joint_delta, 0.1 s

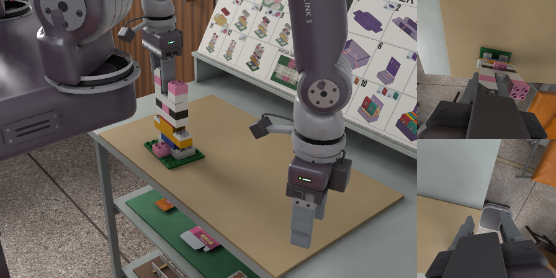R joints 52 25 44 100 0 12 12, 251 -438 160, -1 1 -100, -90 -44 0, 60. L joints -18 17 52 97 0 14 11, 356 92 176, 1 0 -100, -11 -99 0, 36. Torso joints 831. Base. Camera -222 -811 639, 53 68 -50, 79 -62 -1

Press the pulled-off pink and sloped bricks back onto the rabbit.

R500499499501500501501500 L499503500498497501503490 B500500500
